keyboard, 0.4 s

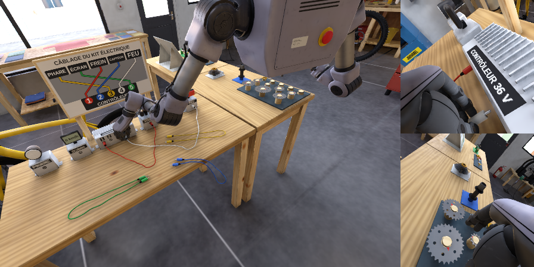R 430 458 1120, -2 100 -1, -34 0 94, 96, tips 15 -12 123, 26 105 124, 5 106 125, -16 106 122, -40 102 103. L -456 623 768, 0 100 1, 79 0 61, 6, tips 14 -33 125, 21 -55 126, 5 -54 125, -12 -43 55, -28 -40 51. Base. Camera 672, -5 63 77, 100 7 0

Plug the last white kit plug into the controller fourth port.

L> a5 f2 w7 x6
